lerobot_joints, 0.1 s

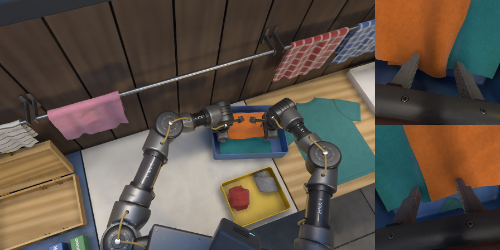R joints 88 12 -106 54 -70 5 30, 669 -180 60, 10 2 -99, 96 25 10, 58. L joints 90 -1 -109 63 -64 4 80, 619 16 60, 13 -9 -99, -96 -25 -10, 58. Torso joints 694. Camera 81 77 1284, 41 8 -91, 20 -98 0
{"right_j1.pos": 88.1, "right_j2.pos": 11.8, "right_j3.pos": -106.3, "right_j4.pos": 54.3, "right_j5.pos": -70.2, "right_j6.pos": 4.9, "right_j7.pos": 30.0, "right_grip.pos": 53, "left_j1.pos": 89.7, "left_j2.pos": -1.0, "left_j3.pos": -109.4, "left_j4.pos": 63.0, "left_j5.pos": -64.4, "left_j6.pos": 3.7, "left_j7.pos": 80.5, "left_grip.pos": 52, "t1.pos": 693.7}

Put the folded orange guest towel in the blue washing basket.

{"right_j1.pos": 88.6, "right_j2.pos": 11.7, "right_j3.pos": -106.2, "right_j4.pos": 54.1, "right_j5.pos": -72.1, "right_j6.pos": 6.4, "right_j7.pos": 29.8, "right_grip.pos": 53, "left_j1.pos": 89.9, "left_j2.pos": -1.1, "left_j3.pos": -108.7, "left_j4.pos": 62.9, "left_j5.pos": -65.5, "left_j6.pos": 5.5, "left_j7.pos": 80.5, "left_grip.pos": 52, "t1.pos": 693.8}
